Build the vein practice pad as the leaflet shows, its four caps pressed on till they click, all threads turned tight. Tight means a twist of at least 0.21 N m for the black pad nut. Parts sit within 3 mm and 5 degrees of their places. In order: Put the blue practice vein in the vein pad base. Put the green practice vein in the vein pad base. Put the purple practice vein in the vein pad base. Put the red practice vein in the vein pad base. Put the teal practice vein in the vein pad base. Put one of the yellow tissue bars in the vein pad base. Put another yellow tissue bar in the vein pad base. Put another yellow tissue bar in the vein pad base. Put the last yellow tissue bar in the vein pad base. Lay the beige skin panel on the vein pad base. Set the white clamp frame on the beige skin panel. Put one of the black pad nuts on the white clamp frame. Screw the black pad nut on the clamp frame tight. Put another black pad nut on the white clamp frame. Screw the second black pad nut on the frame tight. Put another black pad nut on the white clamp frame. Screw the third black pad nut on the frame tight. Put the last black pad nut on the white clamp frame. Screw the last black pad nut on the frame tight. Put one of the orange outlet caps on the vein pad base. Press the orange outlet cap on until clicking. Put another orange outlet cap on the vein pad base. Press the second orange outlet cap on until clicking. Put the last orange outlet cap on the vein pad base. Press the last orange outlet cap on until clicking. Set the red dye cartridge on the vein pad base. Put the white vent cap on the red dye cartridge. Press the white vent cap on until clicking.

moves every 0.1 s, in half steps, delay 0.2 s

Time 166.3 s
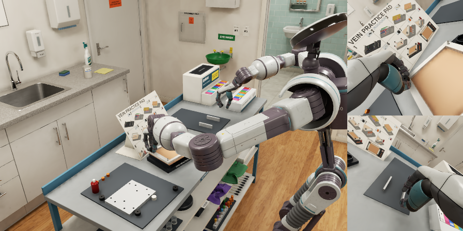C526 R580714721499600500417499556024t521535653i530580655m506580654e709643751 L465735623499600498547499412016t526459653i534422655m508424654e527662500

L496502498500572498500t493486495
L498502498500574500500i499511497m500505498
L498502498500574500500
L498502500498562500500e485508561
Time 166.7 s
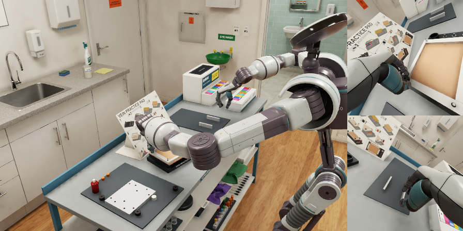C526 R580714721499600500417499556024t521535653i530580655m506580654e709643751 L464734622499600499501499400015t526458653i534420655m508425654e526664505

L500502500498536498500t491486495i498513496m501506498
hold
Lt488486495m501503499
hold
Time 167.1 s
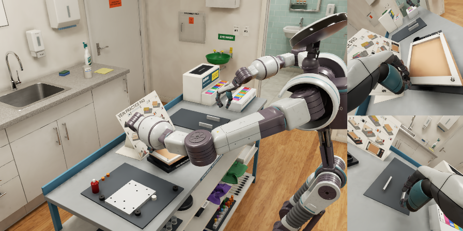C526 R579714721499600500417499556024t521535653i530580655m506580654e709643751 L463734623499600500468500405015t528458652i534419655m508427654e523667514

Lt494490497i499511497m501502499
Lt496496499i499504499m500501499
Lt500501500i500499500m500499500
hold
Lt499501500m500499500
Lt499501500i500499500m500498500
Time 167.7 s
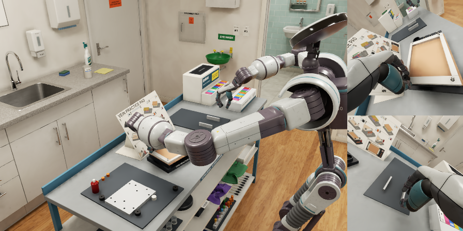C526 R579714721499600500417499556024t521535653i530580655m506580654e709643751 L463734623499600500469500405016t529459653i534419655m508426654e523667515

Lt499503500i500498500m500497500
Lt497508500i500494499m501490500
Lt496507500i499495499m502487500
Lt495505501i499496500m502488501
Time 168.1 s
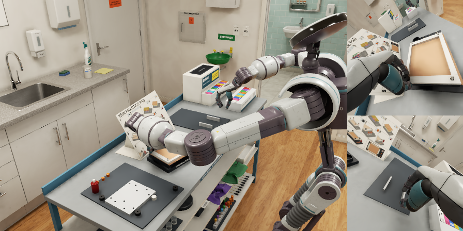C526 R579714721499600500417499556024t521535653i530580655m506580654e709643751 L463734622499600500468499405021t528462653i534416655m507424653e523667515

L502498500t496503500m501496501
L500484500m500501501
L500468500t499502500
L505454490500496500500i500502500
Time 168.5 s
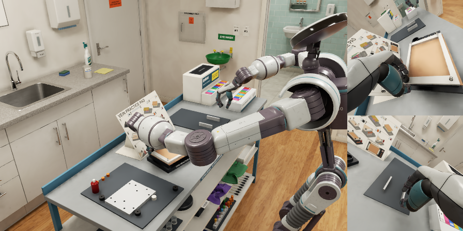C526 R580714721499600500417499556024t521535653i530580655m506580654e709643751 L464734622499600500467499405036t523468653i533411655m509412654e523667515

L512454477500490500500
L523468448500476500500t499500500i500502500e519474419
L535486423500466500500e534474389
L544500406500462498500e547476372
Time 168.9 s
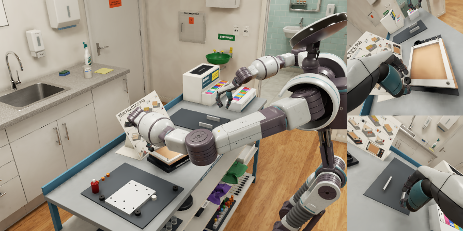C526 R579714721499600500417499556024t521535653i530580655m506580654e709643751 L465726620498600499472499404036t522470653i533413655m509414655e524664511

L549504404502462498500e553476374
L546502406502460498500e559470381
L546500406502460498500e562462389
L546502406500460498500e565462397
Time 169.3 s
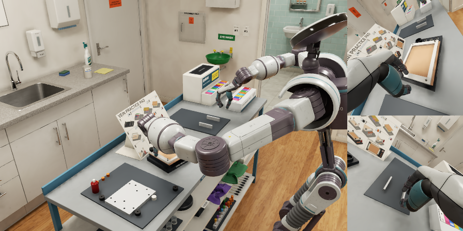C526 R579714721499600500417499556024t521535653i530580655m506580654e709643751 L474725601499600499498499400036t521470653i533414655m509414655e532658487

L544502406500460500500
L546504406500462500500
L547500404502462498500
L547502404500462498500
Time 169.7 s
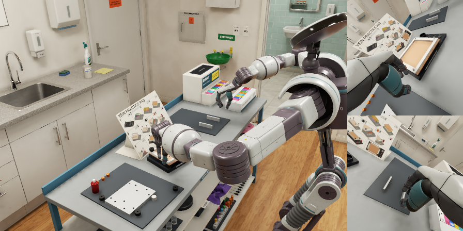C526 R580714721499600500417499556024t521535653i530580655m506580654e709643751 L483726582499600499527499404036t521470653i533414655m509414655e545651466

L544504406500460498500
L544518412500460498500
L539534421500462498500
L527556446500468498500
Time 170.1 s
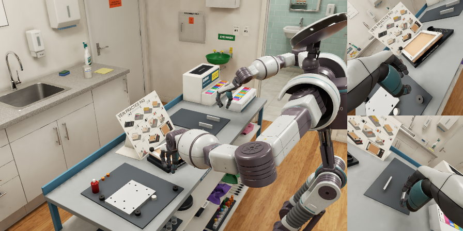C526 R580714721499600500417499556024t521535653i530580655m506580654e709643751 L493726563500600499552499415036t521470653i533414655m509414655e560642449

L512568473500474498500
L503566492500486500500
L500554500
L500530500
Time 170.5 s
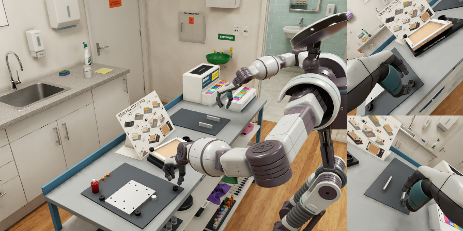C526 R580714721499600500417499556024t521535653i530580655m506580654e709643751 L497737553501600500569499428036t521470653i533414655m509414655e568637444

L500512500
hold
hold
hold
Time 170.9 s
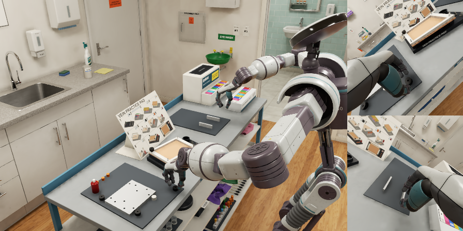C526 R579714721499600500417499556024t521535653i530580655m506580654e709643751 L497743553501600499570499428036t521470653i533414655m509414655e566639445

hold
L502508502
L504516504
L504522502
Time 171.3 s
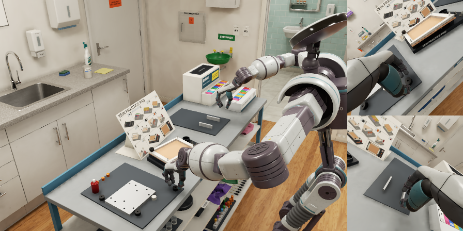C526 R579714721499600500417499556024t521535653i530580655m506580654e709643751 L497743553501600499570499428036t521470653i533414655m509414655e566639445

L502520500
L500518500
L500514500
L500508500
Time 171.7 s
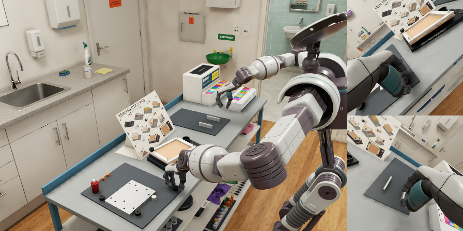C526 R579714721499600500417499556024t521535653i530580655m506580654e709643751 L498747554501600499569499428036t521470653i533414655m509414655e565641446

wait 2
Lt500499500i500502500m500502500
Lt500495500i500506500m500506500
Lt500492500i500509500m500509500
Lt500490500i500506500m500505500
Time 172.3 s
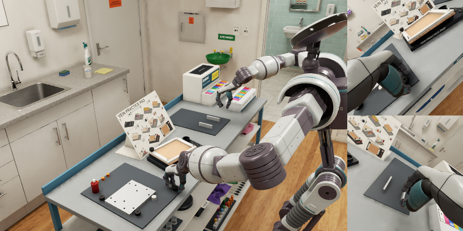C526 R580714721499600500417499556024t521535653i530580655m506580654e709643751 L498748554501600499570499428035t521470653i533414655m509414655e565641446

Lt500497500i500506500m500506500
Lt500498499i500503499m500503499
Lt501488496i499507497m499508496
L500502500t502478493i499510496m499510495
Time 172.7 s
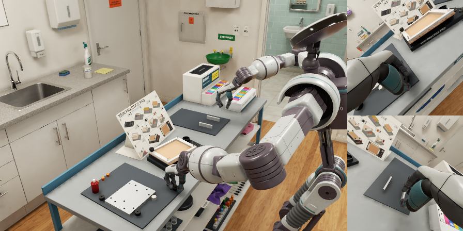C526 R579714721499600500417499556024t521535653i530580655m506580654e709643751 L498748554501600499570499428021t521463654i533421655m509421655e565641446

Li499509497
Lt502478493i499510497
Li498510497
Lt502479493
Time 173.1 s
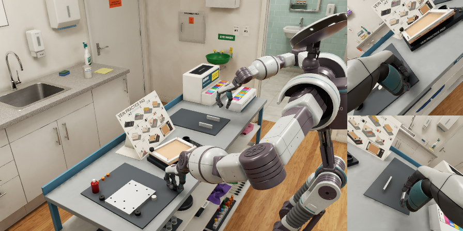C526 R579714721499600500417499556024t521535653i530580655m506580654e709643751 L498749554501600499570499428018t521462653i534424654m509424654e565641446

hold
hold
L500484500
L500466500500496500500t502481494
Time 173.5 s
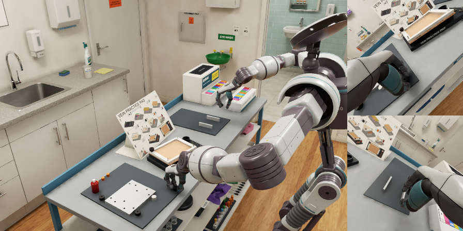C526 R579714721499600500417499556024t521535653i530580655m506580654e709643751 L498749554501600499570499428018t522461652i533423654m509423654e565641446

L500446502500486500500
L499436508500474500500
L496426526500466500500
L492424545498462500500
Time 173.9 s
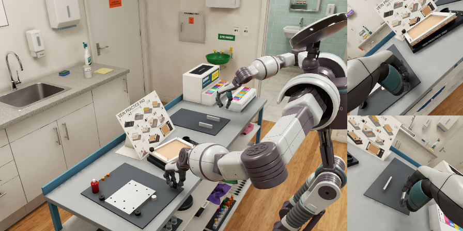C526 R579714721499600500417499556024t521535653i530580655m506580654e709643751 L498743554501600499572499431018t522462652i533423654m509423654e566639445

L486436571498460500500
L480454589500460500500e430542560
L477476600500460500500
L477486604500460500500
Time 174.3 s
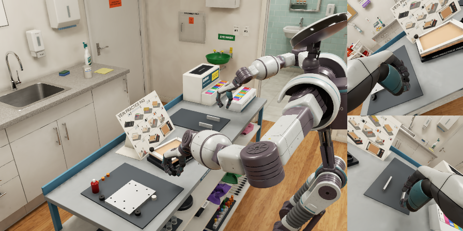C526 R580714721499600500417499556024t521535653i530580655m506580654e709643751 L496728562501600499587499451018t522462652i533423654m509423654e563641448

L481500605498460500500
L481502603498460502500
L484504595498460502500
L485506579498462500500
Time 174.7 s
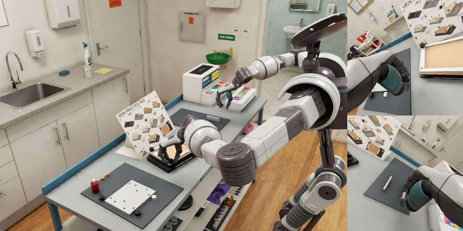C526 R579714721499600500417499556024t521535653i530580655m506580654e709643751 L492725582502600500597498478018t522462652i533423654m509423654e546652465

L489516555498470500500
L495524532500480502500e476520550
L499522512e490510523
L500508502500498500500
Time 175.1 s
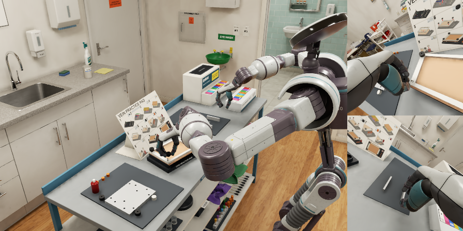C526 R579714721499600500417499556024t521535653i530580655m506580654e709643751 L489726598502600499600498503018t522462652i533423654m509423654e534662484

L500500500
hold
hold
hold
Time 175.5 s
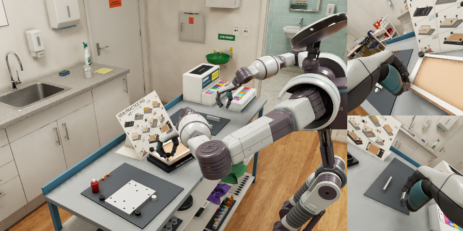C526 R579714721499600500417499556024t521535653i530580655m506580654e709643751 L488728599501600499600499507018t522462652i533423654m509423654e533663487

Lt501481494
hold
hold
L498506500500500502500
L496510500
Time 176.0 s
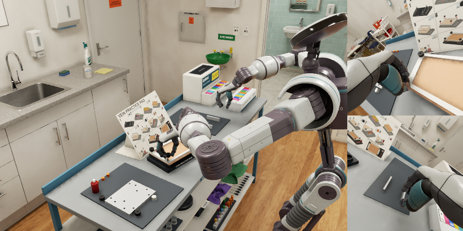C526 R579714721499600500417499556024t521535653i530580655m506580654e709643751 L489729599501600499600499507018t522462652i533423654m509423654e533663487

L496512500
L498506500
L500506500
L500506500
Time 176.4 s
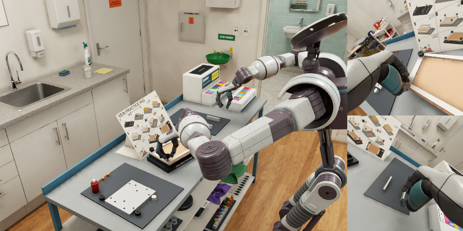C526 R579714721499600500417499556024t521535653i530580655m506580654e709643751 L488730599500600499600500507018t522462652i533423654m509423654e533663487

L500508500
L500508500
hold
L500502500
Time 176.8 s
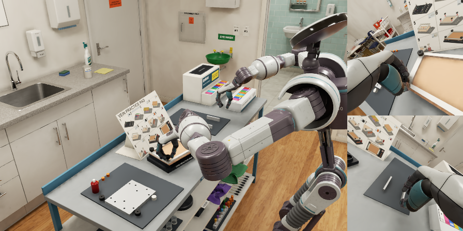C526 R580714721499600500417499556024t521535653i530580655m506580654e709643751 L488731599501600499600500507018t522462652i533423654m509423654e533664487

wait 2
L500504500
L500510500500504500500
L500510500500528500500
L500508498500554500500
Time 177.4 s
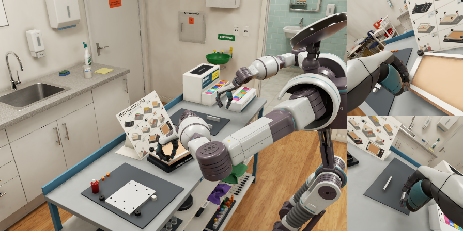C526 R580714721499600500417499556024t521535653i530580655m506580654e709643751 L488733599500600499600500507018t522462652i533423654m509423654e533664488

L500502496500568500500
L500502496502566500500t500485496i499507498m500506498e522466452
L498502496502544500500t500495499i500503499m500502499
Lt500501500i499500500m500499500
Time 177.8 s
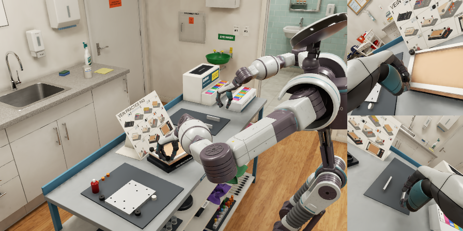C526 R580714721499600500417499556024t521535653i530580655m506580654e709643751 L488734599500600498596499471018t521462652i533423654m508423654e536662481

Li500499500
Lt500501500m500499500
Li500499500m500499500
Lt500503500i500497500m500497500
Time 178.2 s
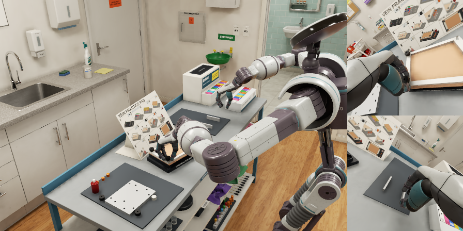C526 R580714721499600500417499556024t521535653i530580655m506580654e709643751 L488734599500600499591500459022t522464653i533422654m509422654e538658477

Lt499507500i500493500m500493500
Li500493500
Lt500503500i500496500m500495500
L500500502
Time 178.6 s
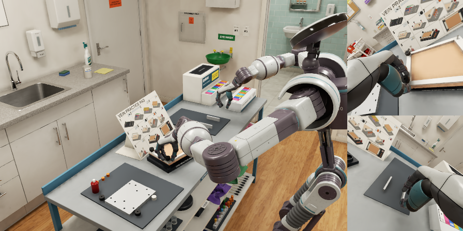C526 R579714721499600500417499556024t521535653i530580655m506580654e709643751 L488734598500600499591500459028t521467653i534418654m509419654e538658477

L492498505
L482496504
L472496496
L469500485500498500500
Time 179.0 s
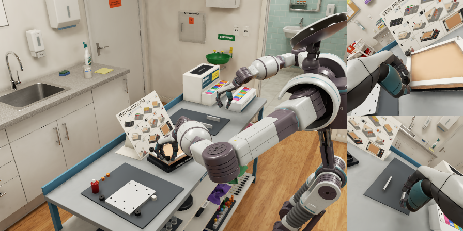C526 R580714721499600500417499556024t521535653i530580655m506580654e709643751 L487734599500600499591500459036t521470653i534414654m509414654e538659477

L463500487500496500500
L460500498500496500500t500495500
L462500519500496500500t500494500
L471500534500496502500
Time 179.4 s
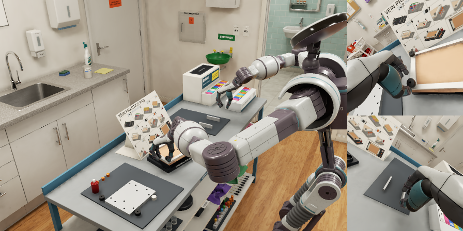C526 R580714721499600500417499556024t521535653i530580655m506580654e709643751 L481734597500600499592499460040t521474653i534414654m509414654e538658477

L490500543500494502500t503494499
L512498545t506495500
L535500533500496500500t507499500
L545502514500496500500t506504501
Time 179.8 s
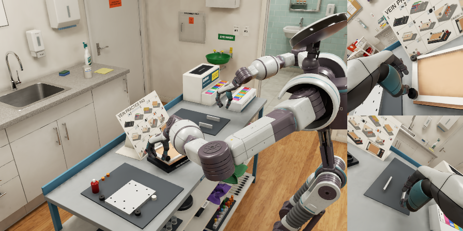C526 R579714721499600500417499556024t521535653i530580655m506580654e709643751 L476734603500600499593499463031t517465652i534414654m509414654e535660483

L543502492500494500500t504508501
L536502475500494500500t501510502e512492475
L521502462500496500500t498510502e515486469
L504502458500496500500t495508501e515484469
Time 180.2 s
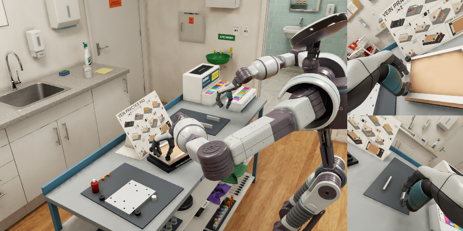C526 R580714721499600500417499556024t521535653i530580655m506580654e709643751 L483733605500600499594499466030t527464652i534414654m509414654e534662485

L485502461500496500500t494506501
L470500471500496500500t493502500
L461502487500496500500t495499500
L460502502500496500500t497496499
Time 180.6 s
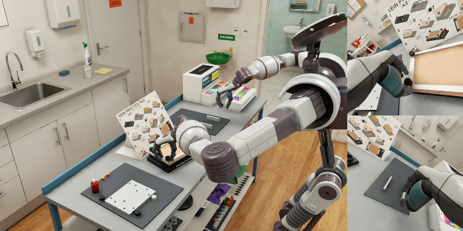C526 R580714721499600500417499556024t521535653i530580655m506580654e709643751 L484733597500600499595500469041t523476654i534414654m509414654e537660479

L466500521500496500500t499496499
L477498536500494500500t501494499
L498500542t503495499
L518500542500496500500t505496500
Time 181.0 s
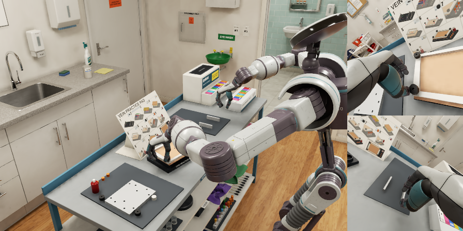C526 R579714721499600500417499556024t521535653i530580655m506580654e709643751 L476734599500600499596499471039t517473653i534414654m509414654e536660481

L538502527500496500500t507500501
L545504510500494502500t507505502
L543504486500494502500t504508502e507496485
L535504471500496500500t500510502e512490475
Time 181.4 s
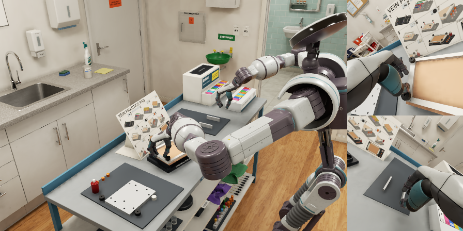C526 R579714721499600500417499556024t521535653i530580655m506580654e709643751 L479733605501600499597499474028t522462652i534414654m509414654e533663487

L518500459500496500500t497509501e515486469
L502502458500496500500t495507500
L483502462498496500500t494503500
L470500473498496500500t494500499
